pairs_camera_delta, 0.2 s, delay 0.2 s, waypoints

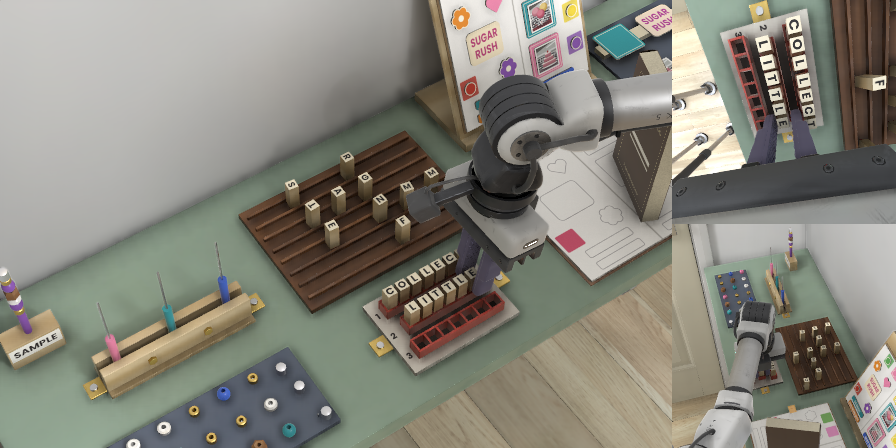R 148 53 1194, -10 67 74, -55 -66 52, 19. Camera 1769, -2 -61 -79

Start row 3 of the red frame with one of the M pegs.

position x=-1 y=-18 z=-19 rotation rx=+0.1 ry=+0.3 rz=+0.4
